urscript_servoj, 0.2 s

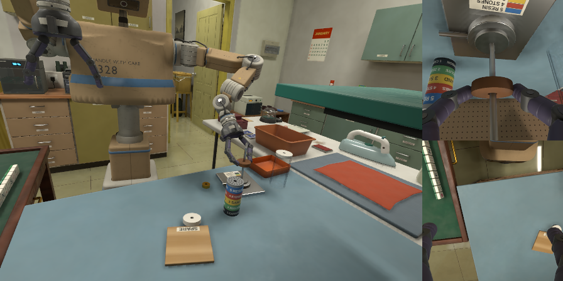R joints 135 -3 -126 68 -75 54 64, 436 -121 353, 0 0 -100, 0 100 0, 126, tips 0 -74 146, 0 74 147. L joints 84 65 -114 119 -30 -54 42, 458 393 105, 69 15 -71, -21 98 -1, 42, tips 0 29 146, 0 -30 146. Torso joints 556. Base. Camera 1049 40 425, -88 33 -35, 32 94 8
servoj([2.3491, -0.0488, -2.1958, 1.1859, -1.3009, 0.9438, 1.1124]) # right
rq_move(0) # right
set_thumb([0.000, -0.074, 0.146]) # right
set_index([0.000, 0.074, 0.147]) # right
servoj([1.4593, 1.1398, -1.9913, 2.0784, -0.5282, -0.9397, 0.7319]) # left
rq_move(169) # left
set_thumb([0.000, 0.029, 0.146]) # left
set_index([0.000, -0.030, 0.146]) # left
set_torso([0.556])
set_base([0.000, 0.000, 0.0000])

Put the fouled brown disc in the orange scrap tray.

servoj([2.3488, -0.0480, -2.1957, 1.1854, -1.3014, 0.9432, 1.1112]) # right
servoj([1.6529, 1.1413, -1.9451, 2.1723, -0.9081, -0.8664, 1.0202]) # left
rq_move(200) # left
set_thumb([0.000, 0.013, 0.141]) # left
set_index([0.000, -0.005, 0.139]) # left
set_base([0.000, 0.000, -0.0003])
